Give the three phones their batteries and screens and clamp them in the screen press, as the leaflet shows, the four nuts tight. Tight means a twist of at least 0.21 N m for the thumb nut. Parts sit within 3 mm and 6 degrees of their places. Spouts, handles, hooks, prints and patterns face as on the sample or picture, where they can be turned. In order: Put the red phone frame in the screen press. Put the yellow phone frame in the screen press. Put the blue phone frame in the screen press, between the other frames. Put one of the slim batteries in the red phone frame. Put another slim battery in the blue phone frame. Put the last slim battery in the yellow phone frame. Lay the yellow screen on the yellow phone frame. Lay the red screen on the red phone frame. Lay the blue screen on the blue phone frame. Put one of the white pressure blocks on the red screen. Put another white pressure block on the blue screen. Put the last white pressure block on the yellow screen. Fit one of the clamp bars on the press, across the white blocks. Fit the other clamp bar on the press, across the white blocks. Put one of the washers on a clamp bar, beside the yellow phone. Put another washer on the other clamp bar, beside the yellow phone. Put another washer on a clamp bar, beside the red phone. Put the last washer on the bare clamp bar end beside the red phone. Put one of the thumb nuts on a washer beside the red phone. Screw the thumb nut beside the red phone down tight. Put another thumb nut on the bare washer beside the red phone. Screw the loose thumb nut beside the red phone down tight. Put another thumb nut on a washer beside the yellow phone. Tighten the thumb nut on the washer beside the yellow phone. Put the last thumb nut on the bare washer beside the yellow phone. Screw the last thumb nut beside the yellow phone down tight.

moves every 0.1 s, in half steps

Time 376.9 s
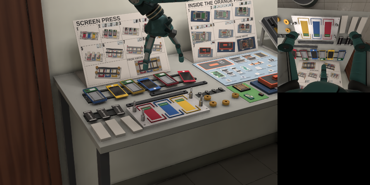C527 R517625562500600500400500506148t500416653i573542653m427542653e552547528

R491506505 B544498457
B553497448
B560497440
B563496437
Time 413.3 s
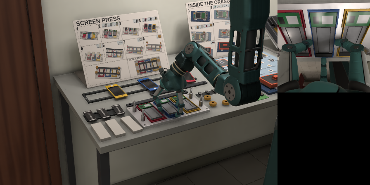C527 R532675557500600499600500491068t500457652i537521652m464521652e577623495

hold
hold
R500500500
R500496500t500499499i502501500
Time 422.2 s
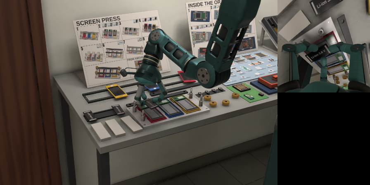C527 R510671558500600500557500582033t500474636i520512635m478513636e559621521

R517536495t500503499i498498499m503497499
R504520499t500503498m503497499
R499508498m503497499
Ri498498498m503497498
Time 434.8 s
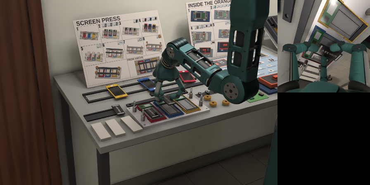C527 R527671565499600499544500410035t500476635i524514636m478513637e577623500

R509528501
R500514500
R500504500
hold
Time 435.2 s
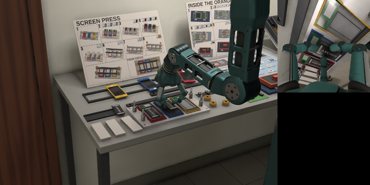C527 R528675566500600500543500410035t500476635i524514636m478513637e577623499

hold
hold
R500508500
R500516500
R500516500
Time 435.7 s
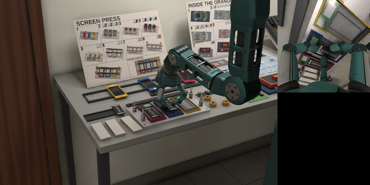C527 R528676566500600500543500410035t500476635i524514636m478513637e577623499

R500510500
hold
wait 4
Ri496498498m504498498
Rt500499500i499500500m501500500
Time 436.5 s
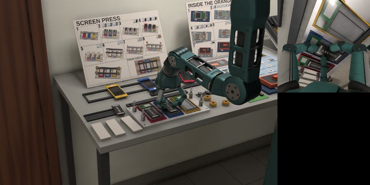C527 R528678566500600500543500410035t500476635i524514636m478513637e578623499

Ri501501500m499500500
Rt500498500i502501500m498501500
Rt500497500i503502500m497502500
Rt500497500i503502500
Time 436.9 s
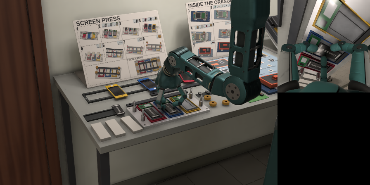C527 R528678566500600500543500410039t500473635i525515636m476514637e578623499

Rt500497500i504502500m496502500
Ri504502500
Rm497502500
Rt500499500
Ri502501501
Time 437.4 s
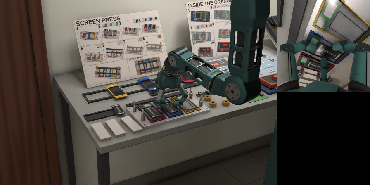C527 R528678566500600500543500410046t500470635i529517636m473516636e578623499

hold
R500498500
R500496500
R500490500i500500501m501500500
R500484500t500499501i498499500
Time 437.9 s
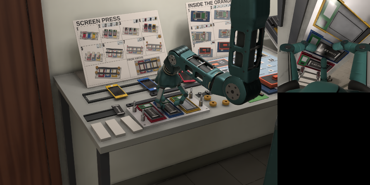C527 R528676566500600500543500410047t500470635i530517637m473516637e577623499

R500484500
R500488500i498499499
R500492500t500499501
hold
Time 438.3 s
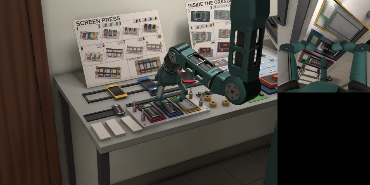C527 R528674566500600500543500410046t500469636i528516636m473516636e577623499

hold
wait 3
R496498499501500504500t500495505i505503507m494503507
R493494498502500506500t500489514i510506515m489506515
R491492497500500506500t500487515i508505513m491505513
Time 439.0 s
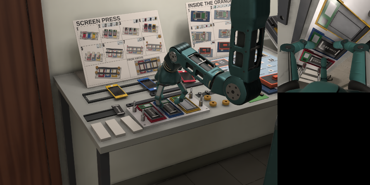C527 R527673565497600500543502410063t500462646i535520647m465520647e578623498

R491492497500500506500t500491510i508504509m492505509
R491492499500500506500
R491492499500500506500
R491492499502500506500
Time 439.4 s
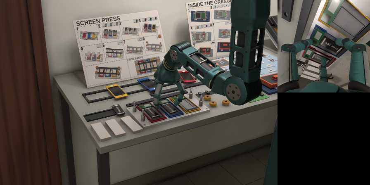C527 R525671565493600500543503410075t500455653i540523652m460523652e578623498

R491494499502500506500t500498500
R494504500
R497516499
R500514500
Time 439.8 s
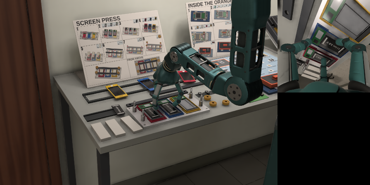C527 R524672565491600501543505410076t500454653i540523652m460523652e578623498

R500506500
R497502499
R495500497i500500501
R493500498
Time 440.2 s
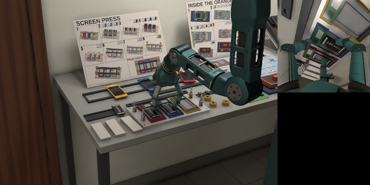C527 R523673564491600501543505410076t500454653i540523652m460523652e579623498

R493500498501500502500
hold
R499498498
R499490498i499500499
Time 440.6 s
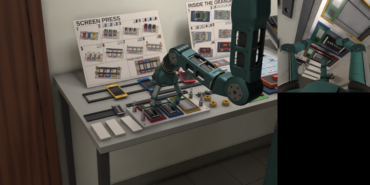C527 R523673564490599501543505410077t500454653i541523653m460523652e579623498

R502484499
R507492502499500496500
R516504503498500492500
R521512506498500488500
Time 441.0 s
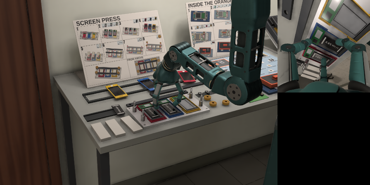C527 R525672564494600500543503410076t500454653i540523652m460523652e578623498

R521512508498500488500
R516510505500500492500
R511508503500500494500
hold
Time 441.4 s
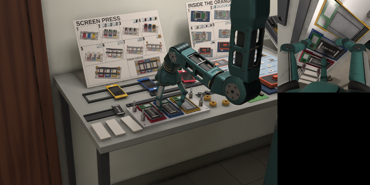C527 R528674566499600500543500410077t500453653i540523652m460523652e578623499

hold
hold
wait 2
R492490507500508500500i493496493m505497496
R481480512500518500500i489493485m510494489
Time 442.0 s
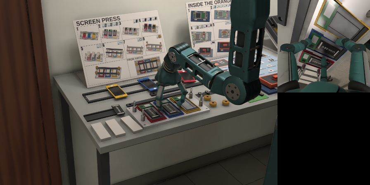C527 R528673566500600500542500409075t500453653i538522651m461523652e577623499

R463472524500538500500m511494486
R449474532500558500500t500505499i499500502m502499500
R442480535501574504500t500510497i498499504m503498502
R442484530504580507500t500505496i499499497m502499495
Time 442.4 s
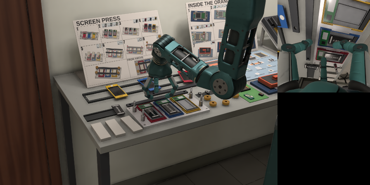C527 R518668572499600501505501400060t500458652i531518645m468518645e567623510

R446488523508580512500t500505491i498499493m502499493
R452490519512580519500t500506488i500500494m500500494
R455492516512578526500t500508492i499500498m500500498
R459494515511576530500t500504500i495497497m505497497
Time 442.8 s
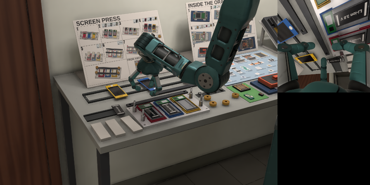C527 R509666576491599510455505411051t500465641i528516638m471517638e557622516

R460496512509574535500t500499500i500500499m501500498
R462498512507572537500t500500496m499500500
R463498509502572541500t500500496m498501500
R464500507496572541500t500501497
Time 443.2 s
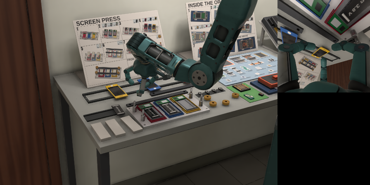C527 R499665579473593526413488452048t500467638i528516636m472516637e553620518

R464498507490572541500
R466500506485570540500t500501499
R466500504481570539500
R470502503476568537500t500500499
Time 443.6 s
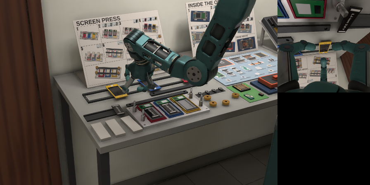C527 R492665580463586535409460503048t500468637i528516636m472516636e549619522

R469502501471568536500
R471504501469568535500
R472504498465568530500
R474504498462568524500
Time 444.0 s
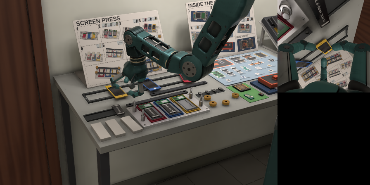C527 R485666580460585535435447554048t500468636i528516636m472516636e547617527

R474504496456568514500
R475506495454568506500
R477506493453568498500
R480508489455568491500
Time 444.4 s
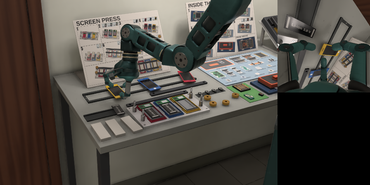C527 R481667579468591527470464588048t500468636i528516636m472516636e540612535

R483508486457568484500
R485510486461568481500
R488512481466572479500
R492516475475572481500
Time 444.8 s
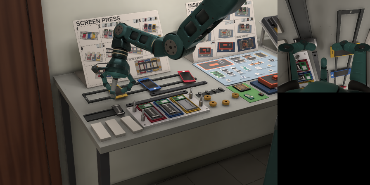C527 R477670575492599507523495597048t500468636i528516636m472516636e533604543

R499522469483568486500
R505524469491558492500
R507520475497540497500
R505514484500522500500
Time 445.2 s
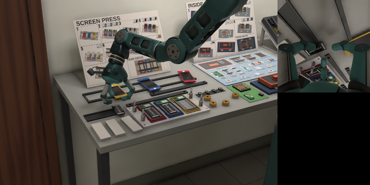C527 R478674569501600500560500580048t500468636i528516636m472516636e536608539

R504510492
hold
hold
hold
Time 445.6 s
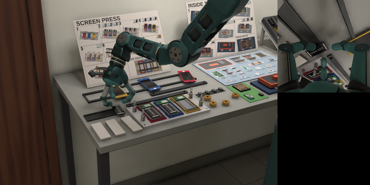C527 R478676568500600500563500578048t500468636i528516636m472516636e537609537

hold
hold
hold
R500486500t500499501i501500501m499501501
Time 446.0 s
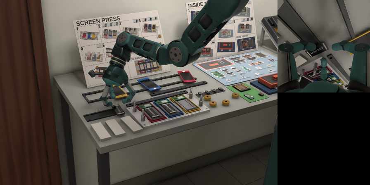C527 R478675568500600500563500578048t500468636i528516636m472516636e537609537

R501470497500504500500
R506452492500520500500
R512448486500538500500t500500501i500500501
R516468478500554500500
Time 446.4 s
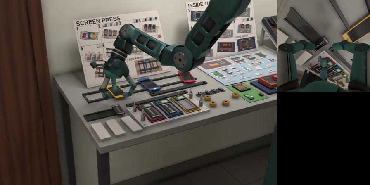C527 R480666566500600500576500565050t500467638i529517638m471517637e541612534

R519500475500564500500
R517532480500552500500
R509552489500534500500
R503546495500516500500
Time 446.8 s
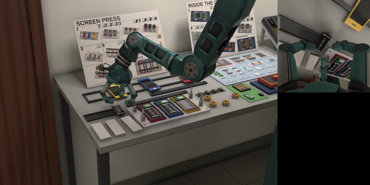C527 R483673563500600500593500536050t500467638i529517638m471517637e548618526

R501530497
R500512500
R500504500
hold
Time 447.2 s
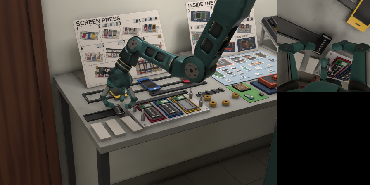C527 R483675562500600500593500536050t500467638i529517638m471517637e549618525

hold
hold
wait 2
R500512500
R500526500
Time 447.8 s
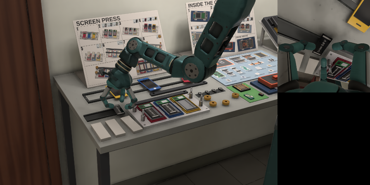C527 R483677562500600500593500536050t500467638i529517638m471517637e549618525

R500528500
R498520501
R500510500
R500504500
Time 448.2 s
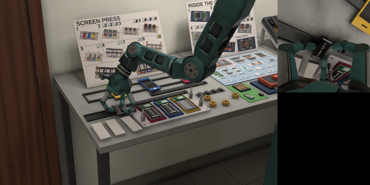C527 R483681562500600500593500536050t500467638i529517638m471517637e549618525

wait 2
Rt500503498i498499498m503498499
Rt500505498i496498498m505497499
Ri496498499
Ri496497500m504498500
